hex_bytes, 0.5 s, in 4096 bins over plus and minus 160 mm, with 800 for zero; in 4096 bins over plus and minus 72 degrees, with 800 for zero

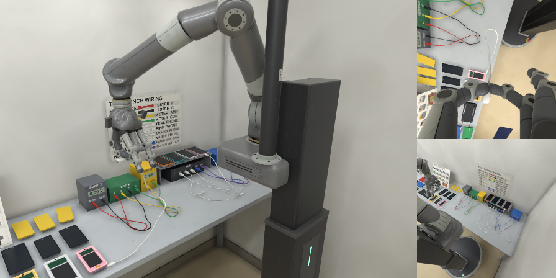R -275 361 933, 1 100 -1, 80 -1 -59, 0, tips 0 -6 158, 30 95 176, 0 13 159, -30 102 173. Base. Camera 721, 0 30 96, 100 -1 0

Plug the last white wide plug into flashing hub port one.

AB485957480B8048A0FFF8008008008008008008008008008007DF810800800800
